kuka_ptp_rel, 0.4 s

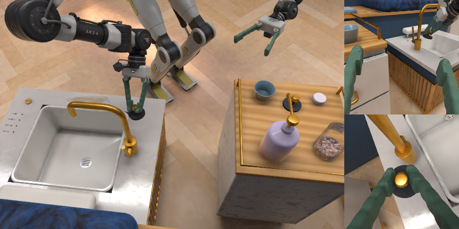R joints 93 62 -125 127 0 -91 -15, 391 -453 346, 47 -48 -74, -85 -48 -22, 17. L joints 67 45 -76 95 -6 31 -153, 485 47 432, 15 -99 -7, -98 -14 -14, 124. Torso joints 269. Camera 943 -703 1191, -44 34 -83, 62 78 -1

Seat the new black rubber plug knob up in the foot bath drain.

R: PTP_REL {A1 -7.19, A2 2.40, A3 1.95, A4 -10.27, A5 -0.35, A6 8.12, A7 3.16}
R: GRIP(1.2)
